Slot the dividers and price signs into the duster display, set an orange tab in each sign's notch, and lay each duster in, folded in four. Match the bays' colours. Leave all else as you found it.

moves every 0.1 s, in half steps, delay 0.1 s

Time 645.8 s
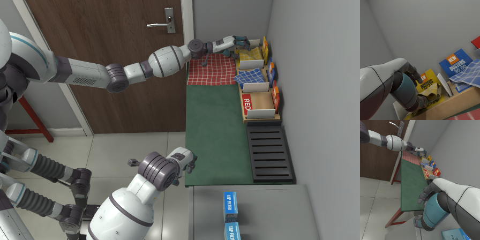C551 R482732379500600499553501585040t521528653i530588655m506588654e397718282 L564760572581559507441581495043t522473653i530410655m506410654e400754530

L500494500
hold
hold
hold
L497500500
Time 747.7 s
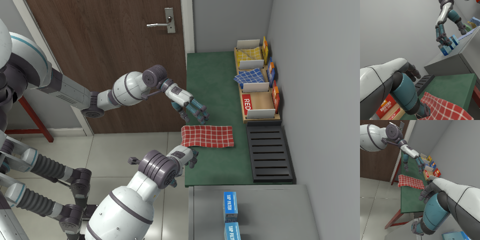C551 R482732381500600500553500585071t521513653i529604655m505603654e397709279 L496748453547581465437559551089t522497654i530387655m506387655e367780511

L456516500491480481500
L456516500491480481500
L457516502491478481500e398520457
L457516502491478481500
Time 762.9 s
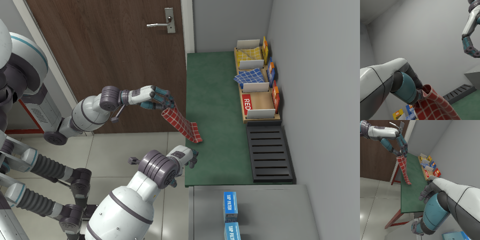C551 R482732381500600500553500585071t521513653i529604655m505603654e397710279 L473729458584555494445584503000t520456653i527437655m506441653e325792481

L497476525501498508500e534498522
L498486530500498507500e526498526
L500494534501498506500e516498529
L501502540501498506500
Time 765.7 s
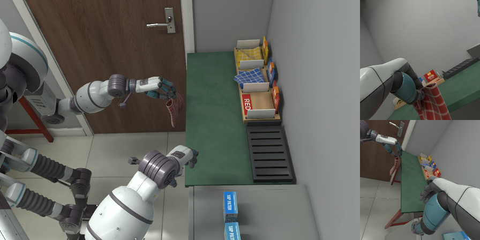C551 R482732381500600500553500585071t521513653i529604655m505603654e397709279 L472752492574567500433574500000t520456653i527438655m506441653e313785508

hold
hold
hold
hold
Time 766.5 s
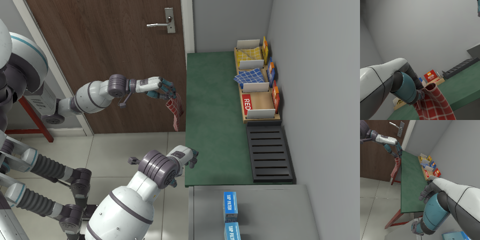C551 R482732381500600500553500585071t521513653i529604655m505603654e397709279 L472752492574567500433574500000t520456653i527438655m506441653e313785508

hold
hold
hold
hold
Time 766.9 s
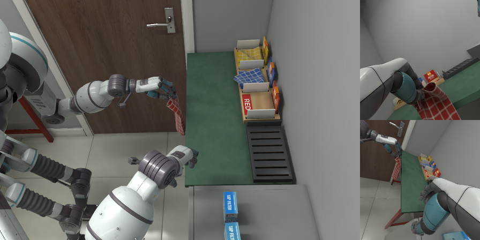C551 R482732381500600500553500585071t521513653i529604655m505603654e397709279 L472752492574567500433574500000t520456653i527438655m506441653e313785508

hold
hold
hold
hold
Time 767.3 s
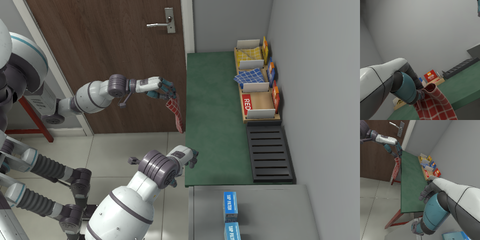C551 R482732381500600500553500585071t521513653i529604655m505603654e397709279 L472752492574567500433574500000t520456653i527438655m506441653e313785508

hold
hold
hold
hold
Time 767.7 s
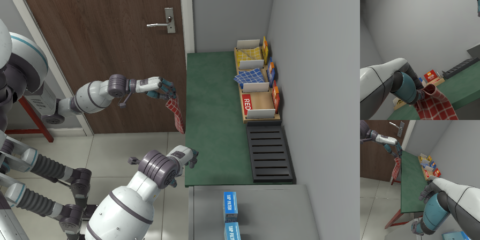C551 R482732381500600500553500585071t521513653i529604655m505603654e397709279 L472752492574567500433574500000t520456653i527438655m506441653e313785508

hold
hold
hold
hold
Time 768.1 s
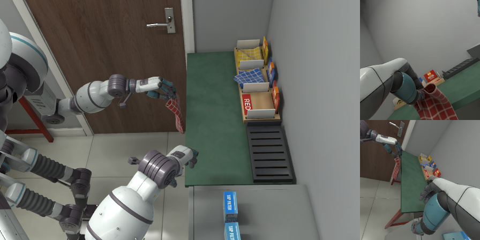C551 R482732381500600500553500585071t521513653i529604655m505603654e397709279 L472752492574567500433574500000t520456653i527438655m506441653e313785508

hold
hold
hold
hold
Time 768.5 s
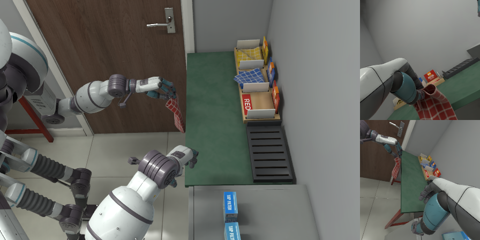C551 R482732381500600500553500585071t521513653i529604655m505603654e397709279 L472752492574567500433574500000t520456653i527438655m506441653e313785508

hold
hold
hold
hold
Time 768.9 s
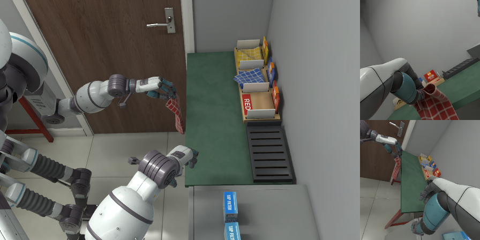C551 R482732381500600500553500585071t521513653i529604655m505603654e397709279 L472752492574567500433574500000t520456653i527438655m506441653e313785508

hold
hold
hold
hold
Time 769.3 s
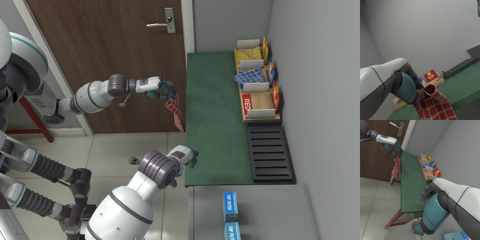C551 R482732381500600500553500585071t521513653i529604655m505603654e397709279 L472752492574567500433574500000t520456653i527438655m506441653e313785508

hold
hold
hold
hold
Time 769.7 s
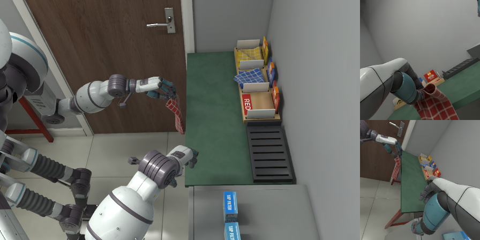C551 R482732381500600500553500585071t521513653i529604655m505603654e397709279 L472752492574567500433574500000t520456653i527438655m506441653e313785508

hold
hold
hold
hold
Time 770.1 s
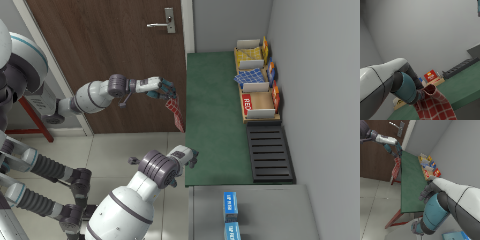C551 R482732381500600500553500585071t521513653i529604655m505603654e397709279 L472752492574567500433574500000t520456653i527438655m506441653e313785508

hold
hold
hold
hold
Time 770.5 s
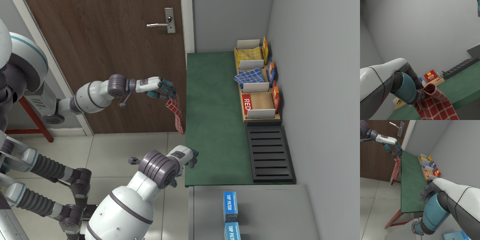C551 R482732381500600500553500585071t521513653i529604655m505603654e397709279 L472752492574567500433574500000t520456653i527438655m506441653e313785508

hold
hold
hold
hold
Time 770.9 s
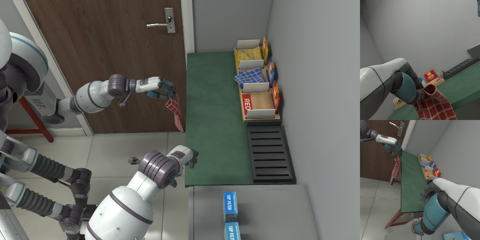C551 R482732381500600500553500585071t521513653i529604655m505603654e397709279 L472752492574567500433574500000t520456653i527438655m506441653e313785508

hold
hold
hold
hold
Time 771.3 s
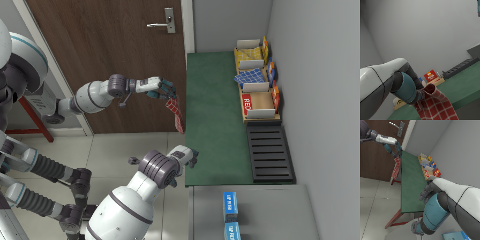C551 R482732381500600500553500585071t521513653i529604655m505603654e397709279 L472752492574567500433574500000t520456653i527438655m506441653e313785508

hold
hold
hold
hold
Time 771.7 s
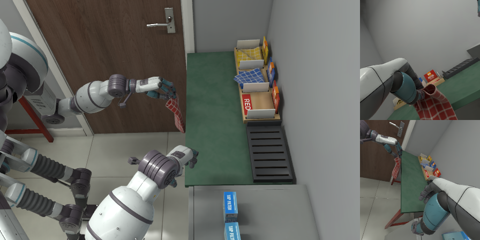C551 R482732381500600500553500585071t521513653i529604655m505603654e397709279 L472752492574567500433574500000t520456653i527438655m506441653e313785508

hold
hold
hold
hold
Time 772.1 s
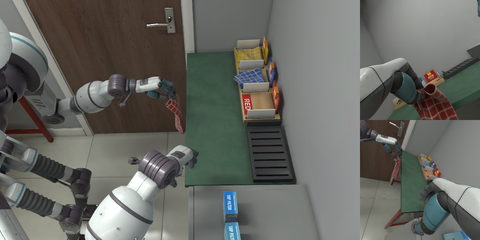C551 R482732381500600500553500585071t521513653i529604655m505603654e397709279 L472752492574567500433574500000t520456653i527438655m506441653e313785508

hold
hold
hold
hold
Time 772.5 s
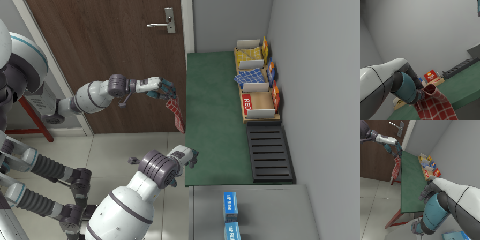C551 R482732381500600500553500585071t521513653i529604655m505603654e397709279 L472752492574567500433574500000t520456653i527438655m506441653e313785508

hold
hold
hold
hold
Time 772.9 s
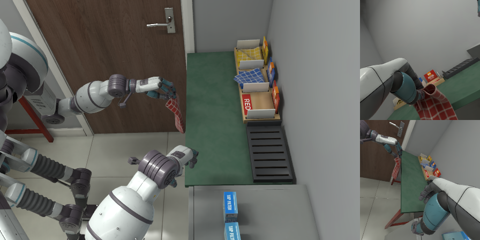C551 R482732381500600500553500585071t521513653i529604655m505603654e397709279 L472752492574567500433574500000t520456653i527438655m506441653e313785508

hold
L502504501
L504508501
L508512499
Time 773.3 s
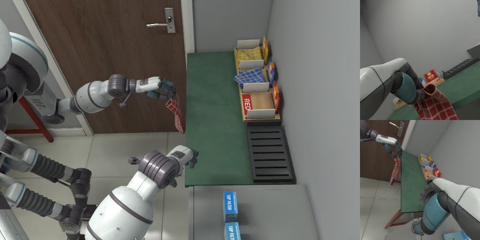C551 R482732381500600500553500585071t521513653i529604655m505603654e397709279 L472752492574567500433574500000t520456653i527438655m506441653e313785508

L511516498500502503500
L514520500499502504500
L516520502499500504500
L516520499499500504500
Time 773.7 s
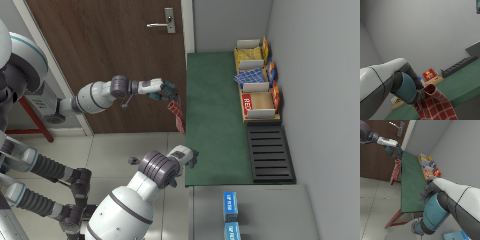C551 R482732381500600500553500585071t521513653i529604655m505603654e397709279 L475756492573569499431573500000t520456653i527438655m506441653e314785509

L517520497501500506500
L520518499501500506500
L523514499501500506500
L523512499501500506500
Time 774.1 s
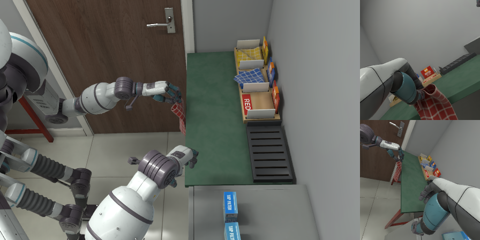C551 R482732381500600499553500585071t521513653i529604655m505603654e397709279 L478760492570571499429570500000t520456653i527438655m506441653e318786509

L523510499500500507500
L526508499500500507500
L526508499500500507500
L527506500500500507500
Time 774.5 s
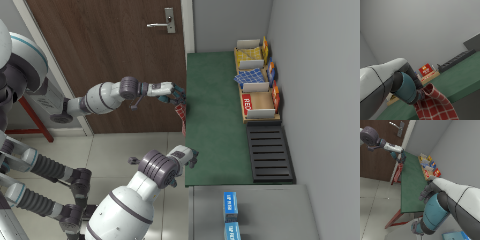C551 R482732381500600499553500585071t521513653i529604655m505603654e397709279 L484762492567574499426567500000t520456653i527438655m506441653e325786510

L528504498501500508500
L528504498501500508500
L528504498500500507500
L530502499498500506500
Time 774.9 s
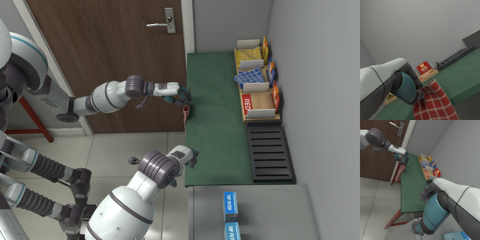C551 R482732381500600499553500585071t521513653i529604655m505603654e397709279 L489764491562578500422562501000t520456653i527438655m506441653e333786511

L527500500500500507500
L527500500
L528500498499500504500
L528500498499500504500
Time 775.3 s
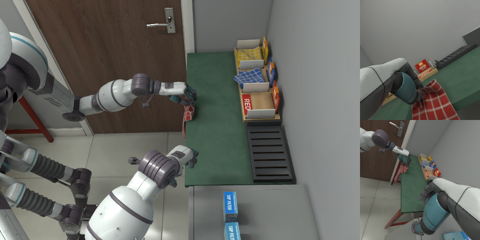C551 R482732381500600499553500585071t521513653i529604655m505603654e397709279 L495764491559581500419559501000t520456653i527438655m506441653e341786511

L530500499
L528500498500500503500
L528498498499500504500
L528498498501500506500
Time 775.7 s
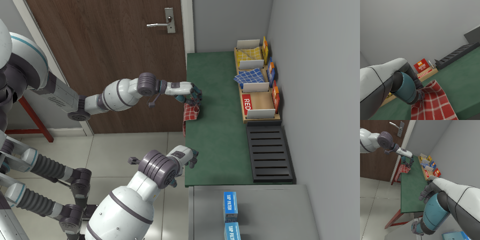C551 R482732381500600499553500585071t521513653i529604655m505603654e397709279 L502764491557582499418557500000t520456653i527438655m506441653e348785511

L528500498
L528500498500500503500
L530498499499500504500
L530498499499500504500
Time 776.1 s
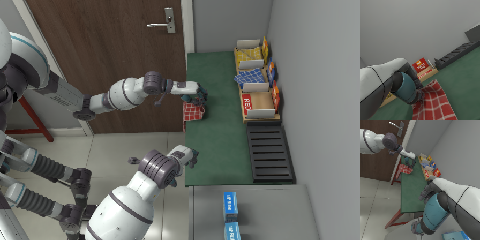C551 R482732381500600499553500585071t521513653i529604655m505603654e397709279 L508764491554584500416554501000t520456653i527438655m506441653e355784511

L527498500500500503500
L526500499500500503500
L523498499500500503500
L516500499
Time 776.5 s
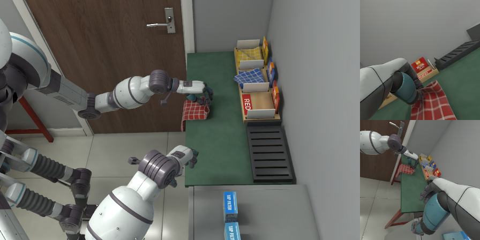C551 R482732381500600499553500585071t521513653i529604655m505603654e397709279 L514764491552586500414552501000t520456653i527438655m506441653e362782511

L511500498499500502500
L506500499
hold
hold
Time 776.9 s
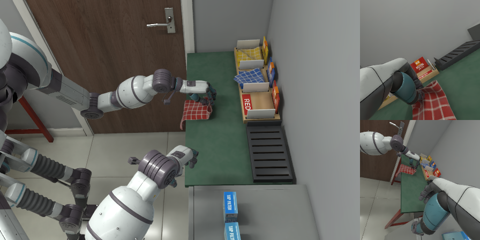C551 R482732381500600499553500585071t521513653i529604655m505603654e397709279 L516764490550586499414550500000t520456653i527438655m506441653e366781510

hold
hold
hold
hold
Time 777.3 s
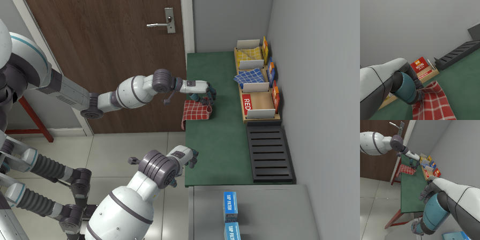C551 R482732381500600500553500585071t521513653i529604655m505603654e397709279 L516764490550586499414550500000t520456653i527438655m506441653e365781510

hold
hold
hold
hold
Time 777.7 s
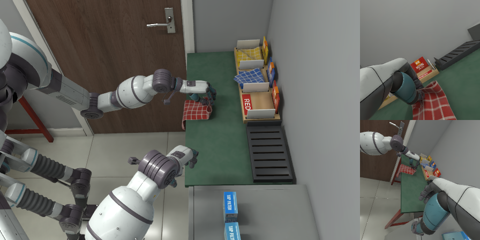C551 R482732381500600500553500585071t521513653i529604655m505603654e397709279 L516764490550586499414550500000t520456653i527438655m506441653e365781510

hold
hold
hold
hold
